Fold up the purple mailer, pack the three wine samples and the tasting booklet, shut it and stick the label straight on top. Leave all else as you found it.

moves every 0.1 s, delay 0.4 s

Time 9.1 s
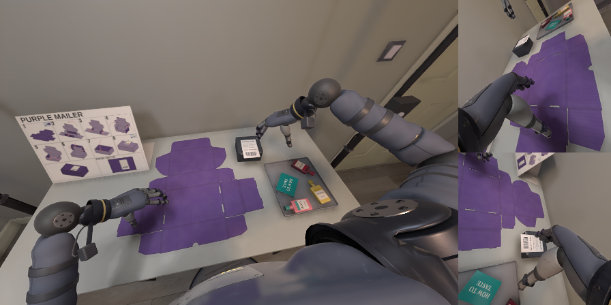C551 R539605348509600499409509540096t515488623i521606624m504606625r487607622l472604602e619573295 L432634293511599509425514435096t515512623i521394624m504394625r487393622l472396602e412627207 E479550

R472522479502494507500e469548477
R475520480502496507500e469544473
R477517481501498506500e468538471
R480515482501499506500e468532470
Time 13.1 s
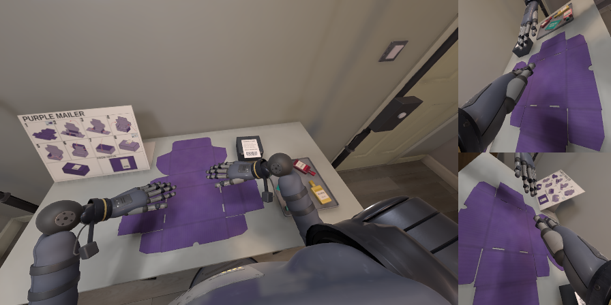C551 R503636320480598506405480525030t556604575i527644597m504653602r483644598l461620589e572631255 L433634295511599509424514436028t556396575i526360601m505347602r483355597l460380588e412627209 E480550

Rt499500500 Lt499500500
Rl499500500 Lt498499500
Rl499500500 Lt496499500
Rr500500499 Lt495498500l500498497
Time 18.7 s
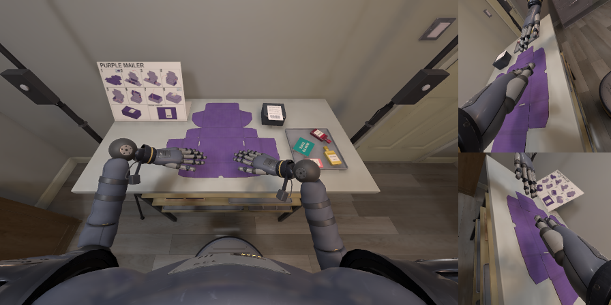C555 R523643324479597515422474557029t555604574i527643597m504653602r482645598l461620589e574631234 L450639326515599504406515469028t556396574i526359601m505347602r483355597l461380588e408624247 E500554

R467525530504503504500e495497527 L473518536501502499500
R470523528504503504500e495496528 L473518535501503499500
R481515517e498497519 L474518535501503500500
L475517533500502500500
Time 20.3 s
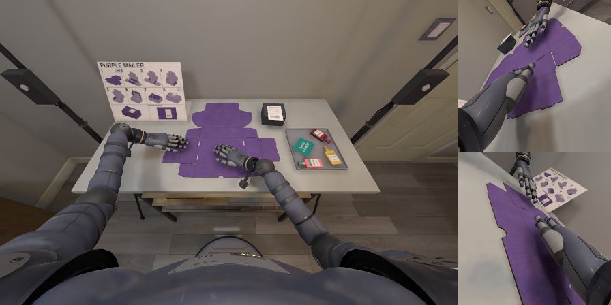C555 R498663347470592525429461558029t555604574i527643597m504653602r482645598l460621588e571629254 L424658360519598504404519478028t556396574i526359601m505347602r483355597l461380588e407609281 E500554

Ri500499502 Li501499498m500501501
Rm501498503l500501498 Lm500502502
R501504498m501497503l500501497 L501504498i502499498
R502503491i500499501r500498501l500501497 L502504491i502499497m500503504
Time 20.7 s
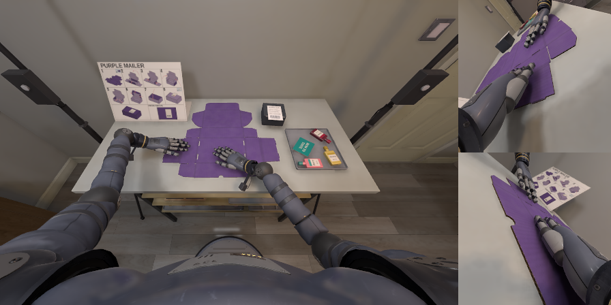C555 R498669347469592526429460557031t555604574i527644595m504655600r482646596l460622587e571629255 L424664361520598505405521478030t556396574i526357598m504345600r483355597l461380588e408609283 E500554

R504503482m501497503l500501497 L504503483r499500501
R506504472m501497504r500499500l500501496 L506503473i502499497m500504505
R507504465i501498503r500498502 L507503466i502499497
R508503460i501497503m501496505r500498502 L508503460i502499497r500500499
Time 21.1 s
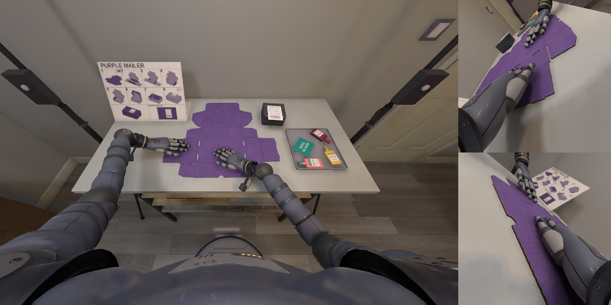C555 R498669347469591526429459557031t555604574i527645595m504655600r482646596l460622586e572629255 L424664360520598505405521478030t556396574i526357598m504345600r483355597l461380588e409609282 E500554

R509503457498500499500i501496504l500500501e509500459 L509503458499501502500i502498496m501505505r500501501
R509504455r500498502 L509503457i501497495m501505506r500500499
R509504455l500499503 L509503456i501497494r500501501
R509504456499500498500m501496505r500497504l500500501 L509503456i501497494m501506507
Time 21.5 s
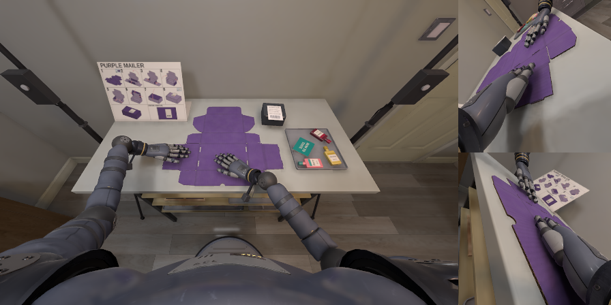C555 R500669335469591526429459557031t555604574i527645595m504655600r482646596l460623584e575630245 L426664348520598505405521478030t556396574i527356597m504345600r482354597l461380588e406615270 E500554

R509504457m502495505 L509503458i500496492r501501501
R508504463i500497503m502496504r500498503 L507503465i499498497r501501501
R507504472 L506503473i499500499
R505504479i500497504m501496505 L504503480m502507507
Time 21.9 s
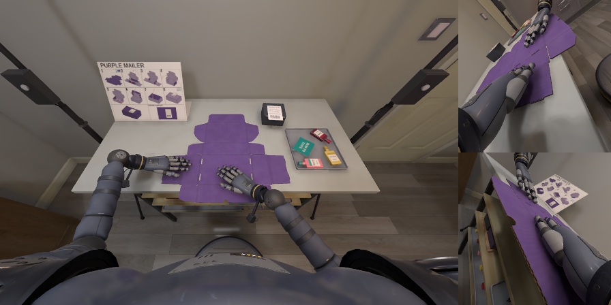C555 R504669317468591526430459558030t555604574i527644596m504654601r482645596l460623585e580629228 L430664331520598506405521478031t556396574i528355595m504345600r482355597l461379588e404621251 E500554

R504504483r501499502 L503503484i500499499m502507508r500501501e502501486
R502504489m501495505 L502503490499501502500i500500499m502508508
Rm501496504 L501503495i500501500r500501502
R501504499m501495505r500499501 Li500501500m501508508r500501502
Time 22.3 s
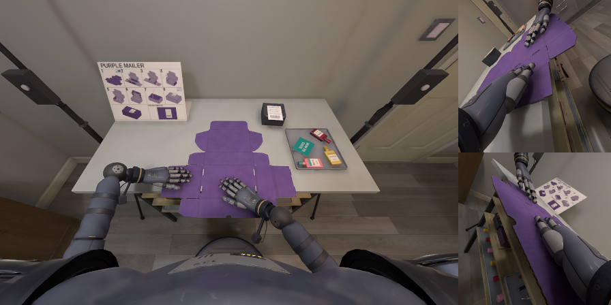C555 R507669303469591527430459558030t555604574i527643596m505654601r482645597l460623585e585624215 L433664317520598506405521478031t556396574i527355596m504345600r483355597l461379588e403622237 E500554

Li500500501r500501501
R501504500498500498500 Lm501508509r499500500
R500504503r500499501 L499504502i500501501
R499504506 L498504505i500500499
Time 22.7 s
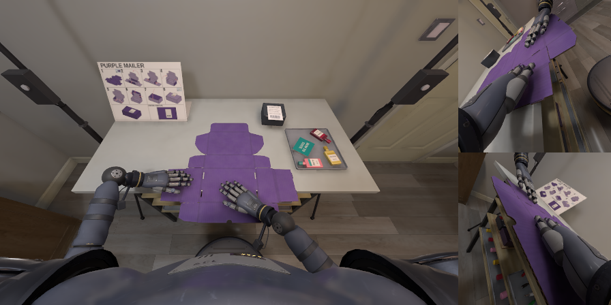C555 R508669300468591527430459558030t555604574i527644597m505654601r482645597l460623585e587622212 L434664314520598506405521479030t556396574i527356596m504346601r483355598l461379588e404623232 E500554

R498504509i499497503r500498502 L497503508i500500499m501509509r500501501
R498505510 L497503509i500500501
R498505507498499498500m499495505 L497504506m500509509r501500500
R499504504 L498504503i500501501r500500499
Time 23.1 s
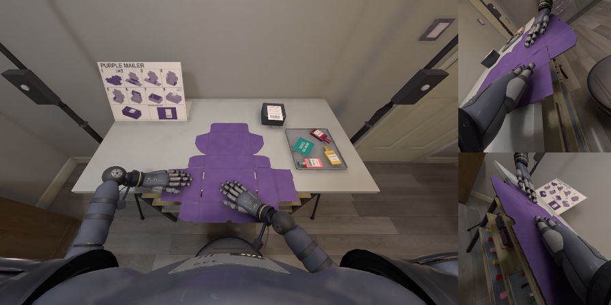C555 R507669301468591527430459558030t555604574i528643597m505653602r483645597l460623585e587623212 L434664315521598506405521479030t556396574i527356597m505346601r482355597l461379588e404623233 E500554

Ri499497503 Li500500499
Rm499495506r500499501 Li500500499m499509510
Li499500500m498509510
Ri499497503 Li500500501
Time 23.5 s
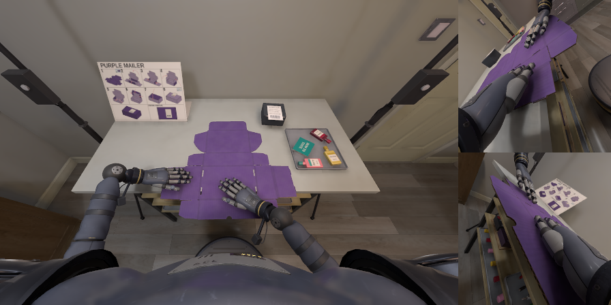C555 R507669304468591527429458557029t555604574i527643597m505653602r483645598l460623585e586624215 L433664317521598506405522479030t556396574i527356597m506346601r483355598l461379588e404622236 E500554

Rm499496505 L499503501
R500500500i499497503 L498496506498498502500m498509509
R501495500i499498502m499496504e491502494 L497486513499496501500i500500499l500501500
R502492495500500496500i499499502r500501500e491499487 L495484526500493500500i500499498m497507507
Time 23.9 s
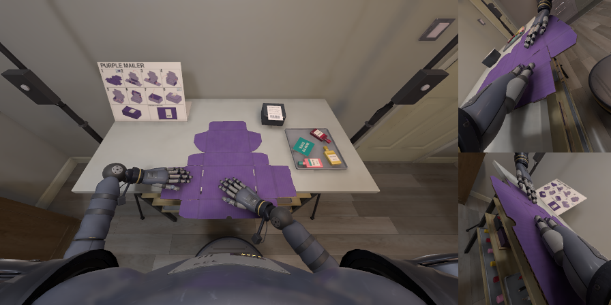C555 R507668304468591527429458557029t555604574i527643597m505653603r482644598l460623585e586624216 L433664318521598506405522479030t556396574i527356596m506346601r482356597l461379588e404622236 E500554

R503493487504500494500i500501500m499497503r500501499 L493489537500491498500i500500499m498500500
R504500487509500493500i501502498m500499500 L492493543501489497500i500500501m500494494l499496495
R504509493514500492500m500503496 L491494545502489496500m501493492
R502512500517500494500m501504495 L492495544502490496500m501494494l499496495
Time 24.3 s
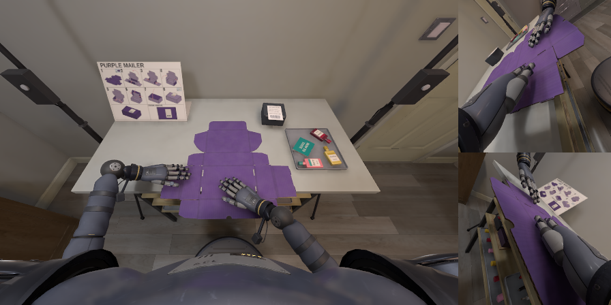C555 R507667303469591526429460557027t555604574i526641599m504651605r482644598l460623585e585624214 L432660321521598506405522476026t556396574i527356597m504354610r482356597l461380589e403622237 E500554

R501510504519500498500t501500500i500501499m501502498 L493497542502491496500i500501500
R501509506519499499500m501502499 L497502534501496497500
R501509507519499499500t501499501 L501508526501502498500
R500508508519500500500 L506513518501507499500
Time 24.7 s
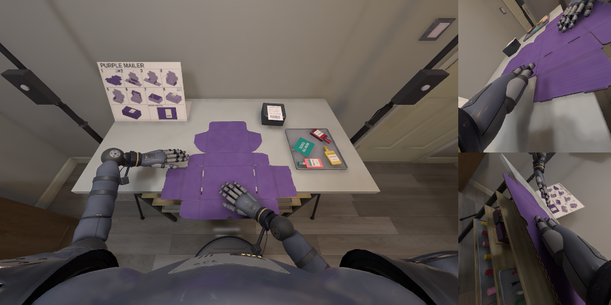C555 R509668300478589541425458551028t555604574i526643597m504651604r482645598l460623585e584622207 L429657340525596511412527462029t556396574i527356597m504349604r482356597l461380588e405622250 E500554

R500507508518500500500t502499501 L510516513501509499500
R500504507513500500500t501499501i501499501m500501499 L521514509502508498500
R501503504507500499500 L533511505502504497500
R501501500500500500500t502499501i501499501m500501498 L542508502502502496500
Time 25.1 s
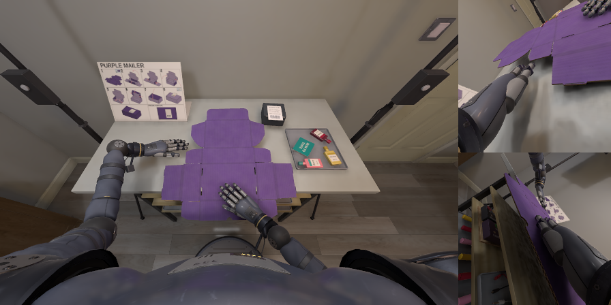C555 R509671303479574564424446537029t554605574i526644596m505654602r482645598l460623585e588621209 L428659353529595513414532460029t556396574i527357597m504346602r482356597l461380588e407619263 E500554

R500500498494500501500t502499502 L546507501502500496500
R499498496488499502500i500498502 L547507501501500496500
R499497494483498503500t502498501m500501498 L545507501501500496500
R499496493481499503500m500502497 L530504502501500497500
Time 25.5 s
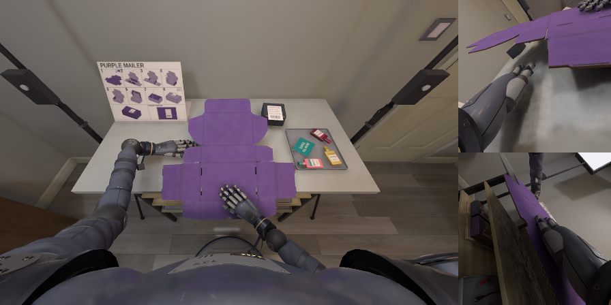C555 R509671305478563575425441528030t554604574i527644596m505655601r482645598l460623585e590622213 L439664357534593512412536469029t556396574i527357596m504346602r482356597l461380588e413618271 E500554

R499496492481499503500t501499501m500502497 L513502501501500498500
R498492492482499503500m500502498
R498487494483499503500t498501500m500502497
R498483503483499502500t499501499i500501499m500500499
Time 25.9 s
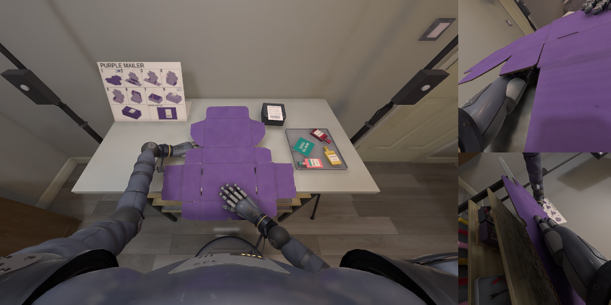C555 R508671303474575560426444538029t557603575i527643597m505652604r482645598l460623585e591621212 L459667357539591513414541470029t556396574i527357596m504346602r482356597l461380588e422622270 E500554

R499480514483500501500t499501499m500501499e485511512
R500483521484500500500m500500499e483514520
R500489522487500499500m500501499 L499500500
R500499516492500499500m500501498
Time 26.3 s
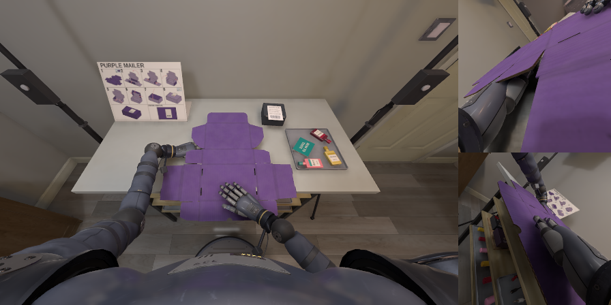C555 R507667299470587538428453551029t556603575i527642598m505652604r482645598l460623585e591620211 L460667358540591514415542470029t556396574i527357596m504346602r482356597l461380588e424622270 E500554

R501510507m500501498
R501516501m499501499
R500517500
R500520500m498500500
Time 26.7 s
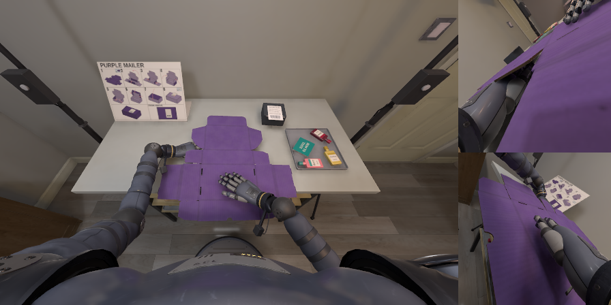C555 R507661307470594519428465560029t556604575i527643597m505653604r482645598l460623585e585625218 L460667358540591514415542470029t556396574i527357596m504346602r482356597l461380588e424622270 E500554

R500521500498500499500m498499501l501497503
R501518499m498499501l500497503 Li501499500
Rl500497503
Rm498497503r499495506
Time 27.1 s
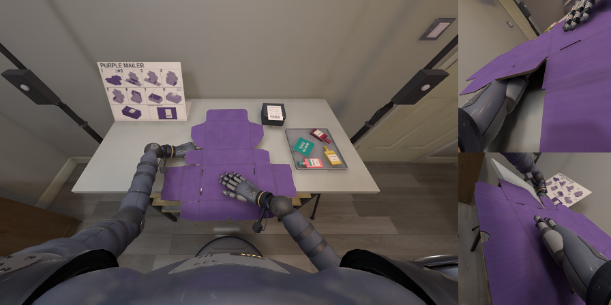C555 R507666308469593520428464559031t556604575i527643597m505656599r483648594l460624584e585626221 L460667358540591514414542470029t556396574i526357597m504346602r482356597l461380588e424622271 E500554

Rm498495504r499494507 Li500499499
Ri499497504m498494506
Rm498495505r500494508 L502495502494502498500i500501500
Ri499496505m499494506r500494508l500496504 L505491504486504497500t500499498i500500499
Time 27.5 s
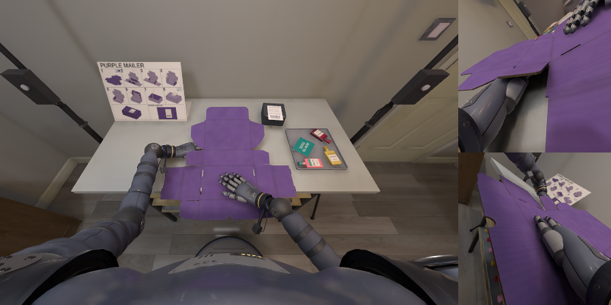C555 R507669309468592521429462559033t556604575i527646594m505658596r482649592l460625582e587625222 L460668358540591514414542470030t556397575i527356597m504346602r482356597l461380588e424622270 E500554

Ri500495506m499494507r500492509 L507487506482505496500i500500499
Ri500495506m499493508r500490512 L508487506482505496500t500498497i500499500
Ri500495506m499493509r501489512l501496505 L508486504482502497500t501498496
Ri500495506m499493509 L509486501483499499500
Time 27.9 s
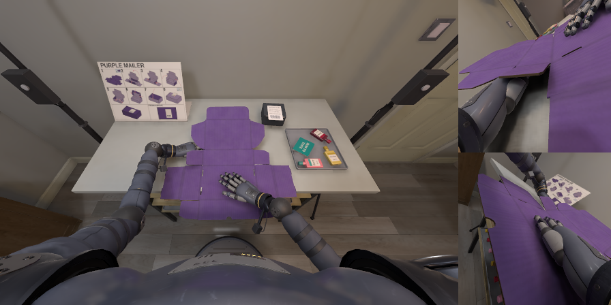C555 R507668309468592522429461559032t556604575i526646594m504657596r482649592l459625582e587626222 L461667358542591508414542470030t556397576i527357597m504346602r482356597l461380588e424622272 E500554

Rm500493508l501497504 L509486498484497499500
Rm500493508r501490510l501497504 L508486496484497499500i500500499
Rm500493508r501490510l501496505 L507488492483498498500t504501498
Ri500496504m499492508 L506489488483498496500t505501499i500501500
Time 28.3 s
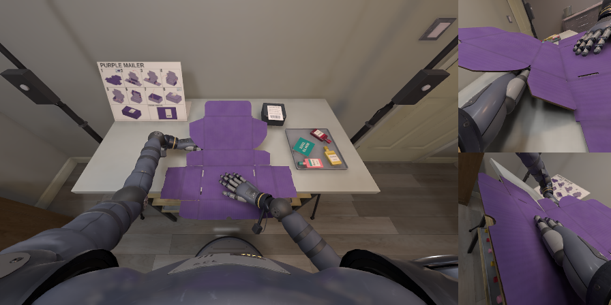C555 R507669309467592522429461559031t556604575i527644596m504655599r482647595l460623584e587625222 L464662358546587482415537463029t553395575i527356596m504346602r482356597l461380588e426614285 E500554

Rm499492509 L506490485483499495500
Rr500491510l500497503 L506490484483499495500t504502500i500500501
Rm499492509l500498502 L506490485482499495500t504502500e497501497
Rm499493508 L506490486482500494500t504502501e497501498
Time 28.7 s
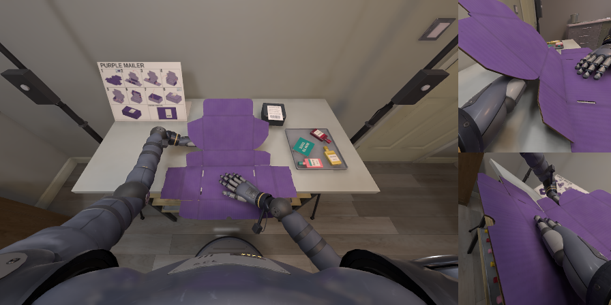C555 R507668309467592522429461559030t556604575i527643597m504654601r482645597l460622586e587625222 L468656355549579463417529451028t553394573i527356596m504346602r482356597l461380588e427612288 E500554

Rr501492508 L505490486483501495500t502501501e497501498
Rl500499502 L504489485483501497500t502501501i500500499e495502496
Rl500499501 L501487484483503500500t503502501e494500496
Ri499498503m499493507 L499486483483505502500t504502501i500500499e496500498
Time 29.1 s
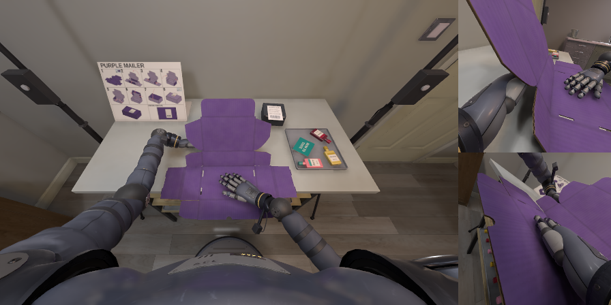C555 R507668309467592522429461559029t556604575i527643598m504653602r482645598l460621587e587625222 L470651348555563445420521443029t556396573i527356597m504346602r482356597l461379588e427613287 E500554

Rr500491509 L498486483483507504500e497500499
Rl500499500 L498486482483507504500e494500499
Ri499496504m499493508 L498485482483507504500e489498499
Rl500500499 L497485482483507504500e486496499
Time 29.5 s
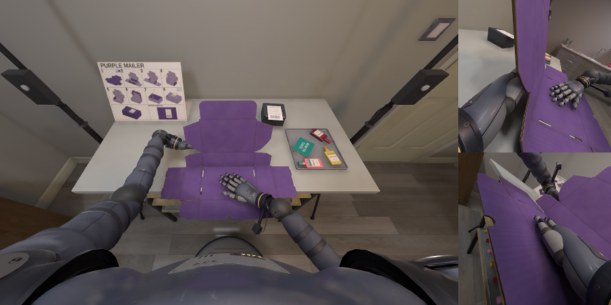C555 R507668309467592522429460559030t556604575i527643597m504654602r482645597l460622587e587625222 L472645341555544429419508442029t555396574i527357597m504346602r482356597l461379588e425613286 E500554

Ri499496503r501491508l500500499 L497487483486506504500e485497498
Ri499498501l500500498 L498491483490505504500e485498495
Rm499492508l500500498 L499497484500504503500e482500489
Ri499498502l500500497 L500503485511502501500e479502484
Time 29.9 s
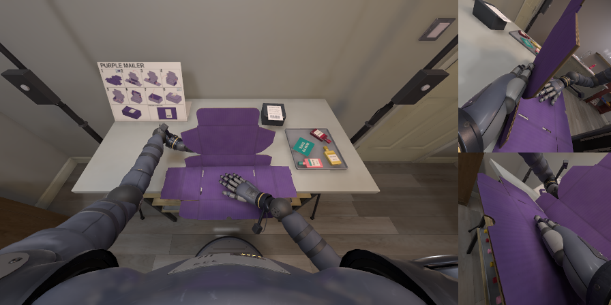C555 R507668309467592522429460559029t556604575i527643598m504654602r482645598l460621587e587625222 L470638332545527415414489451029t556396574i527357596m504346602r482356597l461379588e422613285 E500554

Ri499497503 L500508485518501500500i500501502e479505480
Rm499493506l500500497 L500510485520501500500t498499500
Rm499493507l500502496 L500511487520501500500m501502501
Rl500502499 L500512489520501500500i501503503r500499500
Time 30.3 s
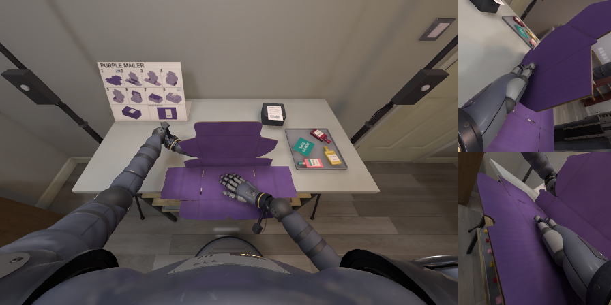C555 R507668309467592522429460559029t556604575i527643597m504654602r483644597l460622587e587625222 L469634325538522410412481457032t558397574i526355595m504345601r482355597l461379588e415612283 E500554

Rm499492508l499502499 L500514490520502500500t498499500r500500501
Ri500497504 L500514490520502500500i501503503m501502502
Rr500491510l500499502 L499514492520503499500t501500500i501503504m501502502
Rm499491509l501498503 L498515495519504499500t499500500
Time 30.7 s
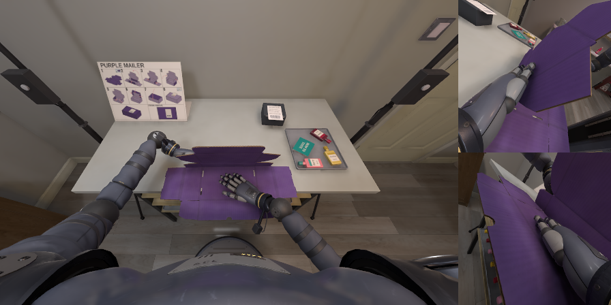C555 R507668309467592522429461559029t556604575i526643597m504654601r483645597l460623583e587625222 L469639320538547420412493454031t557397574i526355595m504345600r482355597l461379588e408614274 E500554

Ri499498503r500490511 L498515497518504500500
Rr500490510 L498515498518504500500t497499500m501502502
Ri499498502m499491510 L498515499518504500500t498499500i501502503
Ri500499502m498490510 L498516499517504500500t498499500m501501502
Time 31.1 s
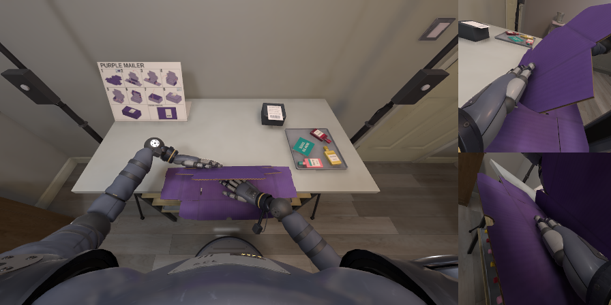C555 R507668309467592522429461559030t556604575i527643597m505654601r483645597l460624583e587625222 L469645316537567436410507456030t557396574i526356596m504346601r482355597l461379588e404616265 E500554

Rm498491510 L498513498512504500500t501500500m501503504
L499508499i501506506m501504505
Li502506507m501502503
Ri500499501 L499504500t502501501i502506506m502502503l500501500
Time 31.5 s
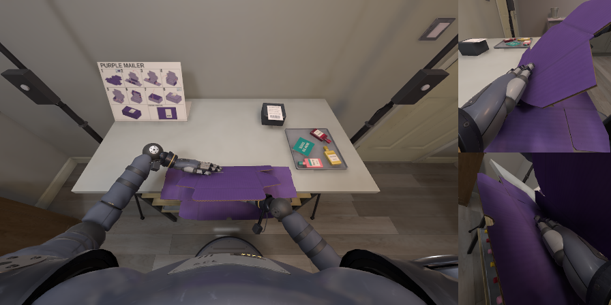C555 R507668309467592522429460559030t556604575i527643597m505654602r483645597l460623585e587625222 L468651316535581453409518463030t554395574i527355595m504346600r482355598l460379588e402617260 E500554

Rm498491509 L496498503494501502500i502504505
Ri499500500 L493490508486501502500t502502501
L490486511482500502500t499500500i501505505m501503503l499496495
Rr499490510 L489486511481497502500t499500500i501503503
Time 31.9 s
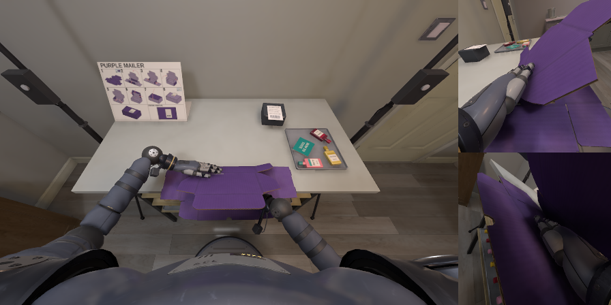C555 R507668309467592522429460558030t556604575i527644597m505654602r483645597l461623585e587625222 L468652316535584459408522466030t555395574i526355595m504346601r482355598l460379588e401618257 E500554

Ri500499501 L489486510481496502500i500503503m499499499
Rl500499501 L489487509481496501500i499502502
Rl499500500 L488491512486497500500i499502501
Rm498490510 L486496516492498498500
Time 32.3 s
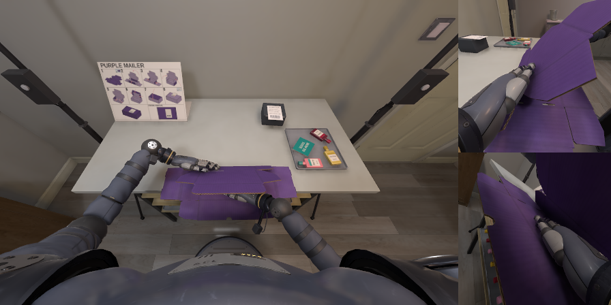C555 R507668309467592522429460559030t556604575i526644596m505654601r483645597l461623585e587625222 L465647318534574443408513462028t556397575i528358599m506348604r482355598l461381590e402616263 E500554

Ri500498501 L483504523501500495500i499501500
L480511528510501492500t501500500i499499500
L478514530515501491500i499497498
Ri501498501m499490510r500490510 L477515529516501492500t499499500i500497498
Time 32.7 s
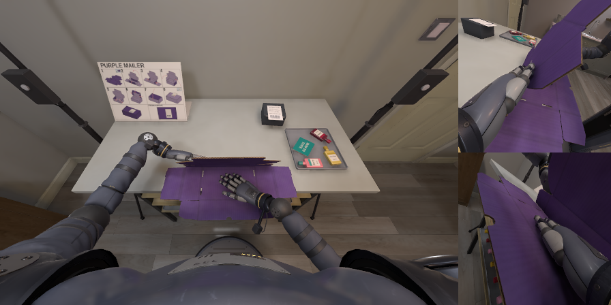C555 R507668309467592522429460558030t556604575i526644596m504654601r482645597l460623585e587625222 L460642322538559429411503455028t555396575i528359599m505347602r482355598l460379588e403613270 E500554

Ri501499501 L473511520516498495500t500499500i500498498
Ri501500500 L467507508516495499500
Ri500501500 L461503499516492503500t501501500
L460501494516490504500
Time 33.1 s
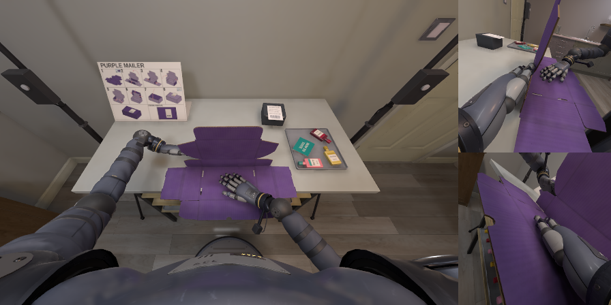C555 R507668309467592522429460559030t556604575i526643596m504654602r482645597l460623585e587625222 L452646333544564438412520457029t556396574i527358598m505347602r482355598l460379588e406610278 E500554

Ri500499502 L463500490515490504500t500500501
Ri500499501l501500500 L468501485515491504500
Rm499489510r500489510 L478501476515495503500t499499500e477499451
L488500466514498503500
